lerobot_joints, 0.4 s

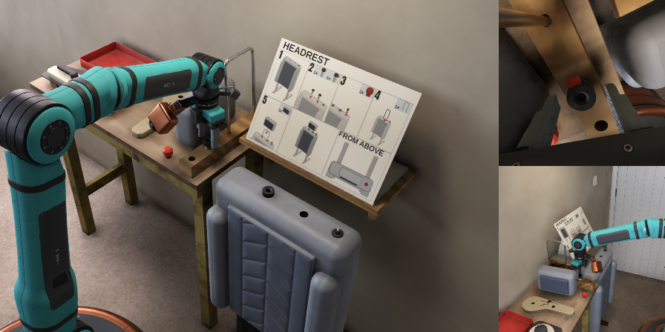R joints -25 5 105 0 70 -161, 636 263 859, 0 0 -100, 9 -100 0, 56. Camera 27 -893 1864, 42 64 -65, 84 -54 1
{"j1.pos": -24.5, "j2.pos": 5.1, "j3.pos": 104.7, "j4.pos": 0.1, "j5.pos": 69.9, "j6.pos": -160.6, "grip.pos": 51}

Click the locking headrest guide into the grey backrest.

{"j1.pos": -24.6, "j2.pos": 5.3, "j3.pos": 105.1, "j4.pos": 0.1, "j5.pos": 69.4, "j6.pos": -160.5, "grip.pos": 15}
